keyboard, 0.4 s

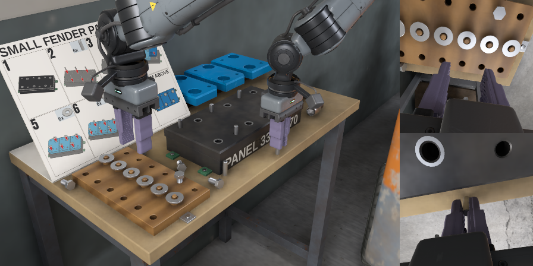R 172 496 854, 0 100 0, 68 0 73, 9. L -126 400 696, 0 100 0, 74 0 -68, 41. Base. Camera 511, -1 48 88, 100 1 0

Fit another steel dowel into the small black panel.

R> r3 x3
